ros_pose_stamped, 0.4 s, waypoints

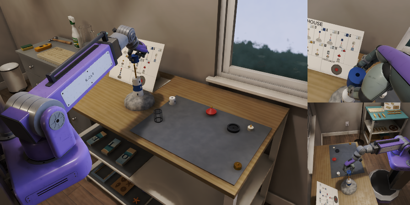R 600 344 1089, -6 47 -88, 99 13 0, 35, tips 15 21 122, 24 70 123, 6 72 123, -8 28 65, -17 31 57. Camera 23 -703 1565, 45 71 -54, 81 -58 -9
pose: {position: {x: 0.5996, y: 0.3436, z: 1.0886}, orientation: {x: -0.639, y: -0.729, z: -0.162, w: 0.184}}
gripper: {position: 0.0350}
thumb: {thumb_x: 0.0149, thumb_y: 0.0206, thumb_z: 0.1219}
index: {index_x: 0.0236, index_y: 0.0696, index_z: 0.1233}
middle: {middle_x: 0.0059, middle_y: 0.0715, middle_z: 0.1225}
ring: {ring_x: -0.0077, ring_y: 0.0278, ring_z: 0.0650}
little: {little_x: -0.0167, little_y: 0.0310, little_z: 0.0569}

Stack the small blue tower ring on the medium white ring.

pose: {position: {x: 0.5980, y: 0.3540, z: 1.0821}, orientation: {x: -0.639, y: -0.728, z: -0.165, w: 0.186}}
gripper: {position: 0.0201}
thumb: {thumb_x: 0.0160, thumb_y: 0.0337, thumb_z: 0.1191}
index: {index_x: 0.0226, index_y: 0.0620, index_z: 0.1219}
middle: {middle_x: 0.0065, middle_y: 0.0650, middle_z: 0.1206}
ring: {ring_x: -0.0078, ring_y: 0.0279, ring_z: 0.0635}
little: {little_x: -0.0162, little_y: 0.0311, little_z: 0.0576}
